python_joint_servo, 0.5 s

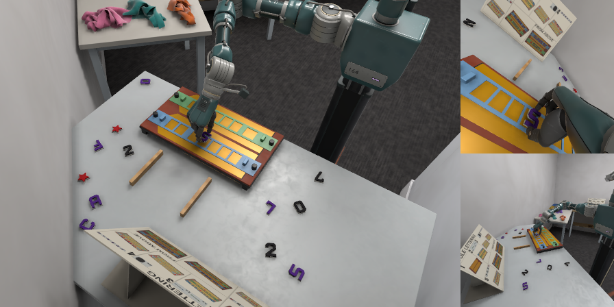R joints 84 84 -95 113 61 -49 41, 505 -357 36, 0 0 -100, 100 -2 0, 23, tips 16 21 124, 15 73 125, 6 45 63, -10 43 56, -22 42 51. Torso joints 704. Base. Camera 1106 47 886, -54 -27 -79, -52 85 6
arm.servo_j([1.459, 1.471, -1.661, 1.968, 1.064, -0.851, 0.712])
arm.gripper.move(0.023)
arm.move_thumb(0.016, 0.021, 0.124)
arm.move_index(0.015, 0.073, 0.125)
arm.move_middle(0.006, 0.045, 0.063)
arm.move_ring(-0.010, 0.043, 0.056)
arm.move_little(-0.022, 0.042, 0.051)
torso.move(0.704)
base.move(0.000, 0.000, 0.000)

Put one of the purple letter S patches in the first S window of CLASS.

arm.servo_j([1.445, 1.461, -1.667, 1.955, 1.061, -0.829, 0.704])
arm.gripper.move(0.008)
arm.move_thumb(0.016, 0.032, 0.122)
arm.move_index(0.016, 0.062, 0.123)
arm.move_ring(-0.010, 0.044, 0.056)
arm.move_little(-0.021, 0.041, 0.051)
